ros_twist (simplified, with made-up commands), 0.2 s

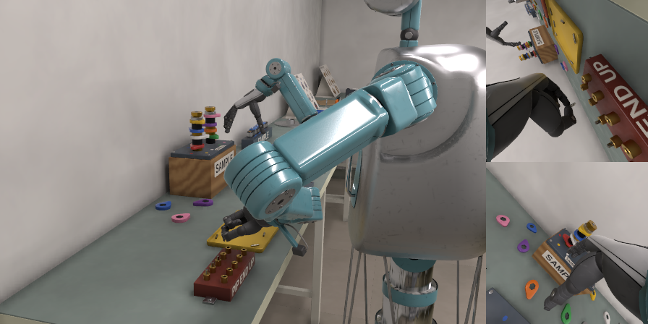R 541 -360 220, 0 0 -100, 99 17 0, 96, tips 15 -12 123, 21 106 124, 4 106 125. L 416 182 83, 81 39 -44, -43 90 0, 0, tips 18 -37 106, 19 -53 108, 7 -44 68. Base. Camera 30 1143 517, 32 -92 -25, -94 -33 0

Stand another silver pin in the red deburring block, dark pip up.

right_twist: {linear: {x: 0.000, y: 0.000, z: 0.000}, angular: {x: 0.00, y: 0.00, z: 0.00}}
right_gripper: {position: 0.096}
right_thumb: {thumb_x: 0.000, thumb_y: 0.000, thumb_z: 0.000}
right_index: {index_x: 0.000, index_y: 0.000, index_z: 0.000}
right_middle: {middle_x: 0.000, middle_y: 0.000, middle_z: 0.000}
left_twist: {linear: {x: -0.008, y: 0.030, z: -0.040}, angular: {x: 0.17, y: -0.38, z: -0.22}}
left_gripper: {position: 0.000}
left_thumb: {thumb_x: 0.000, thumb_y: 0.000, thumb_z: 0.000}
left_index: {index_x: 0.000, index_y: 0.000, index_z: 0.000}
left_middle: {middle_x: 0.000, middle_y: 0.000, middle_z: 0.000}
cmd_vel: {linear: {x: 0.000, y: 0.000}, angular: {z: 0.00}}
